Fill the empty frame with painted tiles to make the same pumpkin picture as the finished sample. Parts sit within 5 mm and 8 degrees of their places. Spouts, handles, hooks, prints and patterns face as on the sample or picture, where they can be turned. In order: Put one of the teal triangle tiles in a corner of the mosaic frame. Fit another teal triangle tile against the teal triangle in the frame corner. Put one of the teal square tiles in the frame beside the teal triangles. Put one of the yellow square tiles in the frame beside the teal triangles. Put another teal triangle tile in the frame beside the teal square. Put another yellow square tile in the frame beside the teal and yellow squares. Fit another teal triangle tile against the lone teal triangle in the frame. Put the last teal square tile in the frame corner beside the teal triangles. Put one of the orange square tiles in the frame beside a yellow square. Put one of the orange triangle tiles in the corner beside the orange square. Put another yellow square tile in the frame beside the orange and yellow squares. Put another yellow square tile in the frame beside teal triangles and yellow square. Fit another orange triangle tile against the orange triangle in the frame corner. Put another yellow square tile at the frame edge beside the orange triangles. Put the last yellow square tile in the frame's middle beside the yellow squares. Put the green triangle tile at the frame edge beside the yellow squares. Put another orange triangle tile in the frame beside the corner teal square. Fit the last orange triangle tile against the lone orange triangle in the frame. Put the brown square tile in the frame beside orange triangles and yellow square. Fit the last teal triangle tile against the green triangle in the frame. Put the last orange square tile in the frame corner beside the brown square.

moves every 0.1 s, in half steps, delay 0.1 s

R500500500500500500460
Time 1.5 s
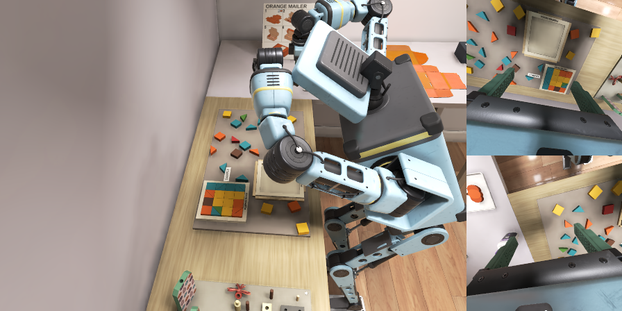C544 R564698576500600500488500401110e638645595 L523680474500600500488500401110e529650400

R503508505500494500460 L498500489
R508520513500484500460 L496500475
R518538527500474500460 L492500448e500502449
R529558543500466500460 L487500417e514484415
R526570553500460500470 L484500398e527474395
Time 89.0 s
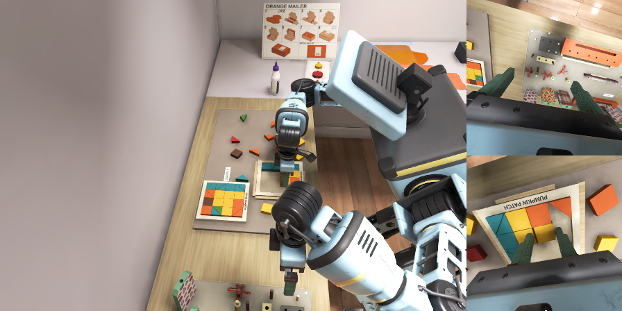C544 R541748469500600500488500401043e565702542 L524680346500600500488500401110e584660311

R509476522500488500500
R517470543500480500500
R529474570500472500500
R534484589500468500500
R537490593500468500500
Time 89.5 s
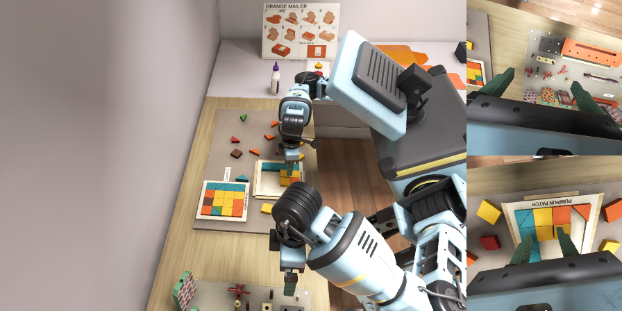C544 R545742481500600500505500400047e569699550 L524680346500600500488500401110e584660311

R538494591500468500500e566484578
R538498591502468498500
R537500593502468498500
R535500593500468500500
R536502591500468500500
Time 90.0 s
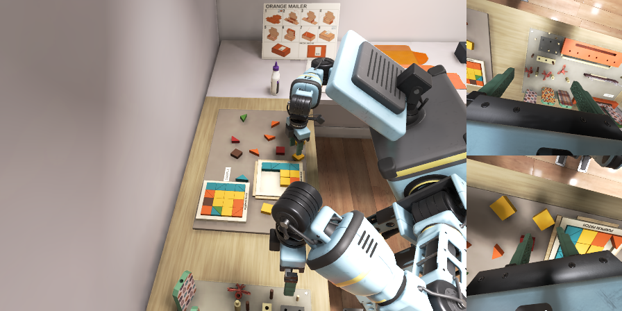C544 R556741506500600500534500406047e588696572 L524680346500600500488500401110e584660311

R536504589500466500500
R530508574502470500500
R520512550502476500500
R510512526500484500500
hold
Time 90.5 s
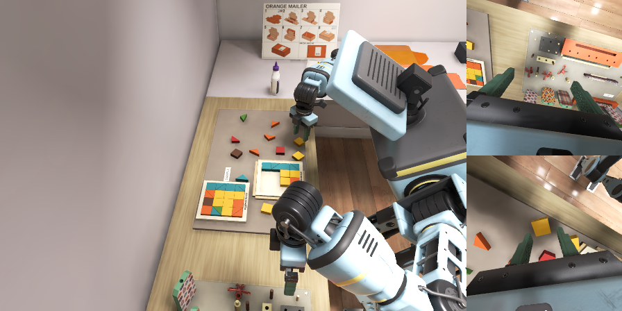C544 R563743524500600500558500418047e610693584 L524680346500600500488500401110e584660311

hold
hold
hold
R498510502
R495522503
R495530503
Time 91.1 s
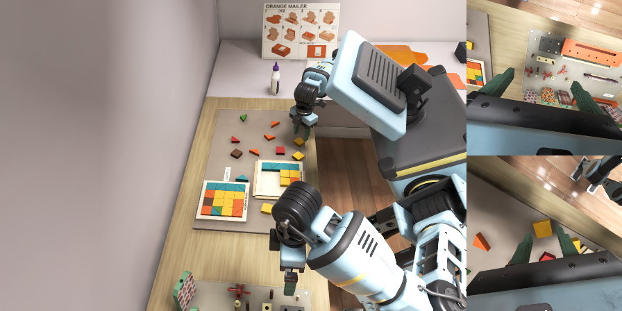C544 R563744525500600500559500419047e612693584 L524680346500600500488500401110e584660311

R498530500
R500520500
R500508500
hold
hold
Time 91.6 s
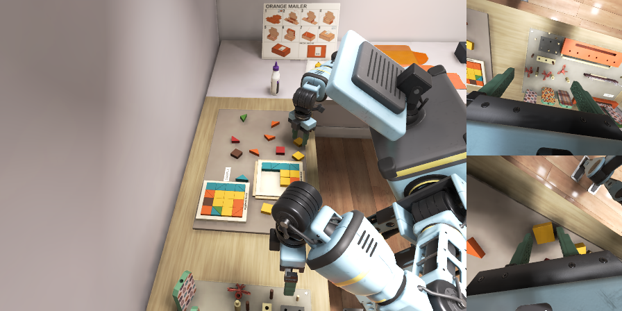C544 R563750525500600500559500419047e612695584 L524680346500600500488500401110e584660311

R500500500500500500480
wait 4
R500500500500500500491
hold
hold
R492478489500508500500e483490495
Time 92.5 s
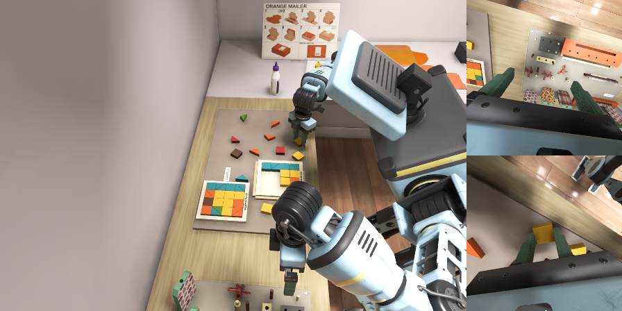C544 R563750525500600500559500419035e612695584 L524680346500600500488500401110e584660311

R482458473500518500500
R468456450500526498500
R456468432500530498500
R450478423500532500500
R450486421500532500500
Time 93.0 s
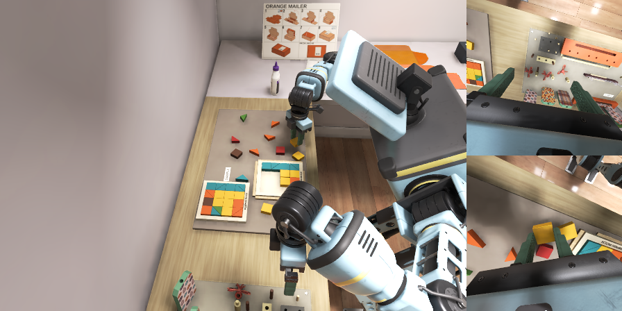C544 R556742516500600500544500410036e599695579 L524680346500600500488500401110e584660311

R452490421500532500500e419500440
R452492421500532500500
R450494421500532502500
R450498423500532502500
R451506425500532500500
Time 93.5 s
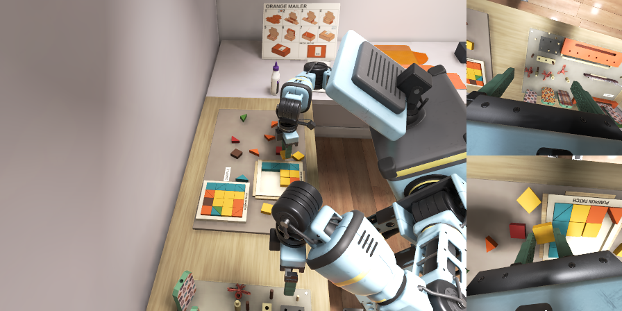C544 R543739494500600500515500401035e577696562 L524680346500600500488500401110e584660311

R457512430498530500500
R468514446498526502500
R479514466500520502500
R490508486
R497502495500504500500
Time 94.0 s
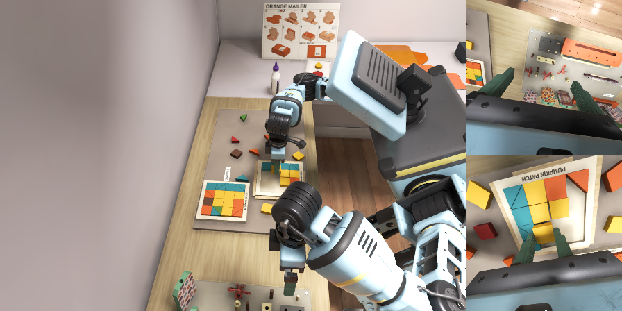C544 R533742479500600500489500401035e567698547 L524680346500600500488500401110e584660311

R500500502
hold
hold
hold
R498506502e500496502
R495512503
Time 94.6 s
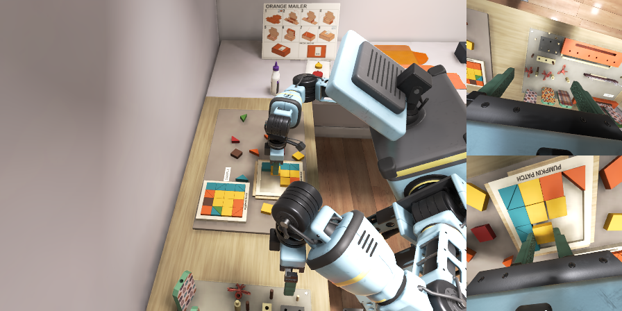C544 R532742478500600500488500401035e566698546 L524680346500600500488500401110e584660311

R495514503
R500516502
R502518502
R504516503
R504510503
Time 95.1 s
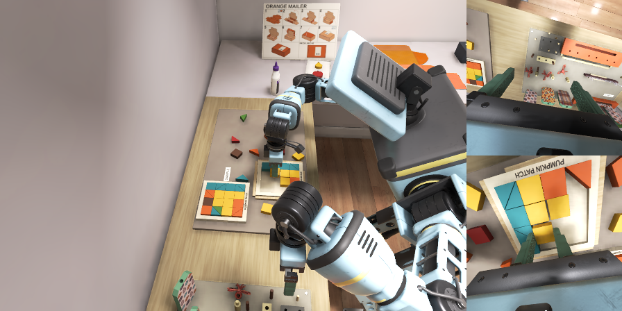C544 R532746479500600500488500401035e567700547 L524680346500600500488500401110e584660311

R506506503
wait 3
R500500500500500500510
R500500500500500500508
hold
hold
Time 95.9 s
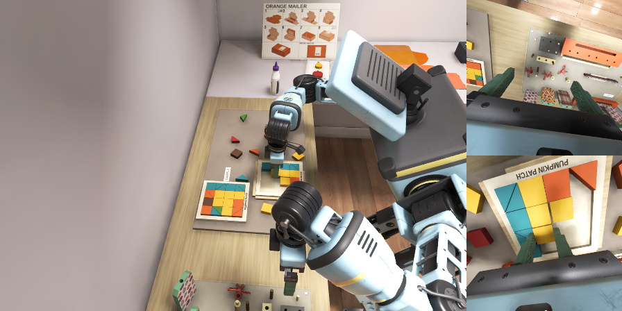C544 R533748480500600500488500401035e567700548 L524680346500600500488500401110e584660311

hold
hold
R501492508500496500493
R502476525500488500500
R503470553500482500500
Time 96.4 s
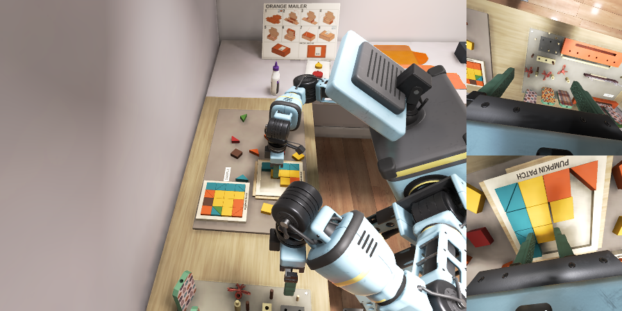C544 R533747480500600500489500401036e568700548 L524680346500600500488500401110e584660311

R506474584500478500500
R507482605500474500500
R508490611500472500500e563482573
R508496611500472500500e566482568
R506498610500474500500
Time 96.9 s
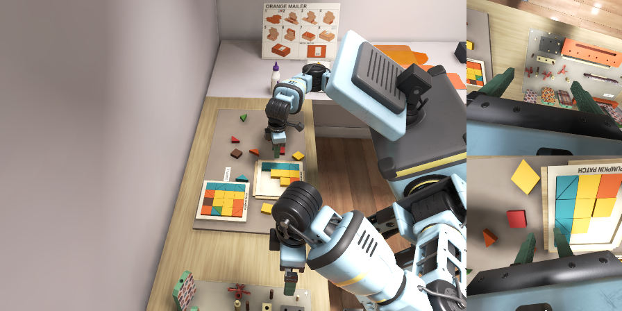C544 R535742502500600500510500401036e579696564 L524680346500600500488500401110e584660311

R509500609502474500500
R509500609502472500500
R508500611500472500500
R508502611500474500500
R509502609502474500500
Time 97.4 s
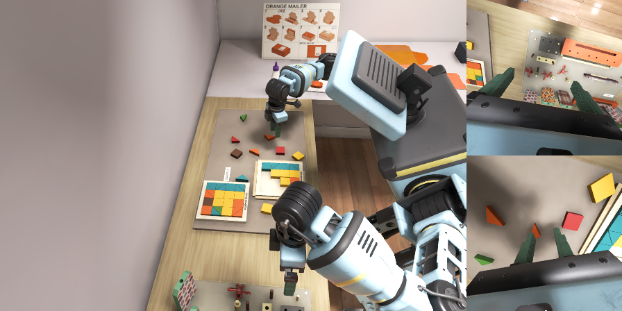C544 R537741532500600499535499406036e598694578 L524680346500600500488500401110e584660311

R507504605502472500500e553486525
R506506588502474500500
R504510560500480500500
R503512533500488500500
R500508512502494500500
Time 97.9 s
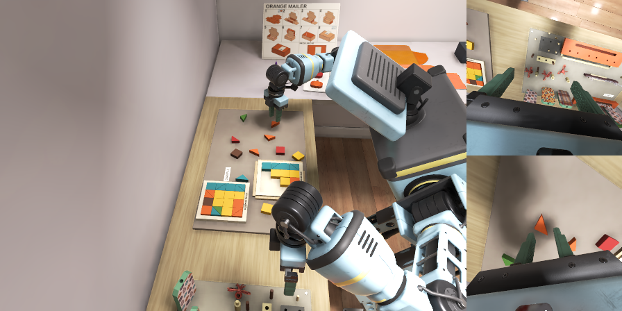C544 R539743556500600499555500416036e611691584 L524680346500600500488500401110e584660311

hold
hold
hold
R498510500
R496522499
